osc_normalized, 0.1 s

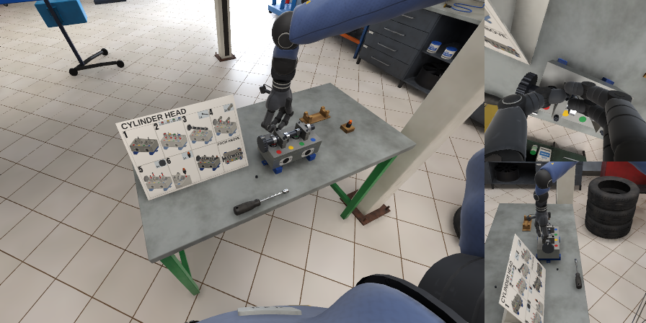R 755 -286 975, 0 0 -100, 53 -85 0, 0, tips 0 -10 159, 15 8 160, -15 15 161. Base. Head -12 49. Camera 133 -23 1541, 64 -13 -76, -21 -98 0

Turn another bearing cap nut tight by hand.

[0.007, -0.005, 0.001, 0.000, 0.001, -0.277, 0.99, 0.000, 0.030, -0.017, 0.000, -0.027, -0.013, 0.000, -0.027, -0.012, 0.000, 0.000, 0.000, 0.000, 0.000]
